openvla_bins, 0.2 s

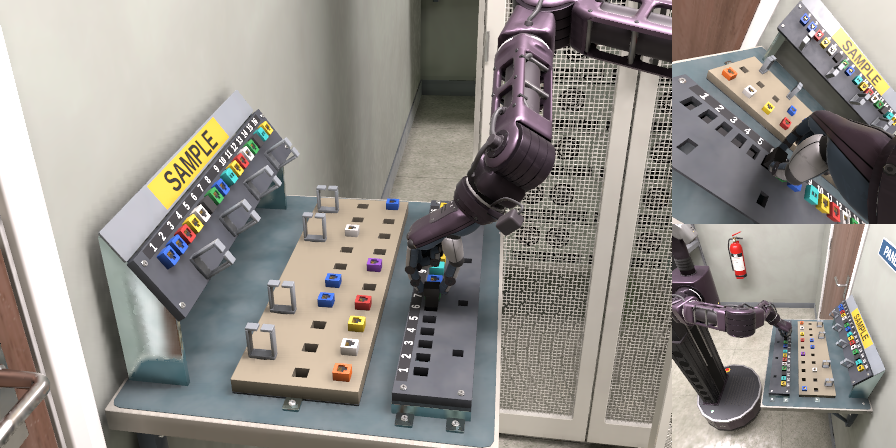R 123 78 981, 5 88 47, -98 -5 20, 7, tips 13 26 104, 13 54 105, 6 38 53, -8 35 47, -18 35 43. Base. Camera 597, -5 -88 -47

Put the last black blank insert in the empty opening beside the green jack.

128 130 129 129 126 132 0 128 128 128 128 128 128 128 128 128 128 128 128 128 128 128 128 128 128
